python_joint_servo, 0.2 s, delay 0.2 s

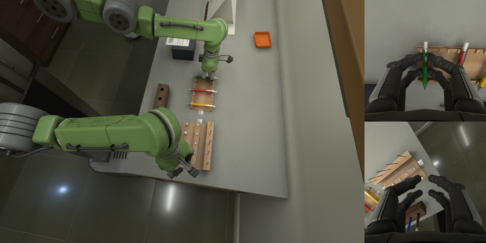R joints 0 -24 94 32 135 118 -92, 519 -218 163, 11 -8 -99, -62 -79 0, 12, tips 18 -15 146, 18 14 147, -18 14 147, -18 -14 147. L joints 2 28 32 21 30 -98 113, 622 213 27, 0 0 -100, -9 -100 0, 8, tips 18 12 147, 18 -12 147, -18 -12 147, -18 12 147. Torso joints 772. Base. Camera 561 -295 716, -7 37 -93, 100 6 -5
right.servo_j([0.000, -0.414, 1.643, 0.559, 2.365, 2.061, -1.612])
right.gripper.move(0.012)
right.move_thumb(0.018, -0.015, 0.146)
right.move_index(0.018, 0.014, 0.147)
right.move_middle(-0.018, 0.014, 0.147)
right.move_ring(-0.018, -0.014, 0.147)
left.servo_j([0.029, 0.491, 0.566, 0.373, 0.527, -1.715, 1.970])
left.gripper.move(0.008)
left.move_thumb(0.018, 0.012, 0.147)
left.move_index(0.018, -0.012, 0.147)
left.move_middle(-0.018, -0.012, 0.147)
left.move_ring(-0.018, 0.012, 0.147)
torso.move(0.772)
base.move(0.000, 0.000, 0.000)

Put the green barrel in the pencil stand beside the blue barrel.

right.gripper.move(0.013)
right.move_thumb(0.018, -0.014, 0.146)
left.servo_j([0.030, 0.479, 0.589, 0.375, 0.535, -1.733, 1.977])
left.gripper.move(0.000)
left.move_thumb(0.019, -0.001, 0.142)
left.move_index(0.018, 0.006, 0.139)
left.move_middle(-0.018, 0.006, 0.139)
left.move_ring(-0.018, -0.004, 0.139)
